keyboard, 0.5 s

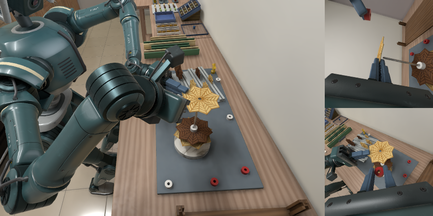R 22 304 298, 43 70 57, 80 0 -60, 24. L 52 371 412, 78 0 -62, 0 100 0, 3. Base. Camera 635, -3 73 68, 100 4 0

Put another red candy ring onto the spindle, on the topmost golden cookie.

R> x4 L> a1 f9 w6 z3
